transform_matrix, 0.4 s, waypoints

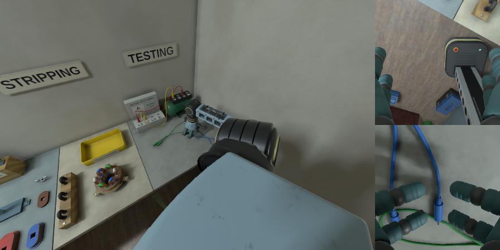R 334 -484 22, 0 0 -100, 2 100 0, 22, tips 19 -19 109, 19 19 109, -19 19 109, -19 -19 110. L 474 308 291, 0 0 -100, 0 -100 0, 112, tips 19 66 131, 19 -66 131, -19 -66 131, -19 66 131. Base. Head -57 49. Camera 95 -66 663, 36 -55 -76, -84 -55 0
right matrix: -1.000 0.016 -0.001 0.334 0.016 1.000 -0.001 -0.484 0.001 -0.001 -1.000 0.022; gripper: 0.022; thumb: 0.019 -0.019 0.109; index: 0.019 0.019 0.109; middle: -0.019 0.019 0.109; ring: -0.019 -0.019 0.110
left matrix: 1.000 0.001 -0.002 0.474 0.001 -1.000 -0.001 0.308 -0.002 0.001 -1.000 0.291; gripper: 0.112; thumb: 0.019 0.066 0.131; index: 0.019 -0.066 0.131; middle: -0.019 -0.066 0.131; ring: -0.019 0.066 0.131
base: 0.000 0.000 0.000
head: -0.992 0.858

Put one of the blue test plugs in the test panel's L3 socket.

right matrix: -1.000 0.016 0.003 0.334 0.016 1.000 -0.002 -0.482 -0.003 -0.002 -1.000 -0.010; thumb: 0.019 -0.020 0.109; index: 0.019 0.020 0.109; middle: -0.019 0.020 0.109; ring: -0.019 -0.019 0.109
left matrix: 1.000 0.000 -0.002 0.474 0.000 -1.000 -0.002 0.308 -0.002 0.002 -1.000 0.291
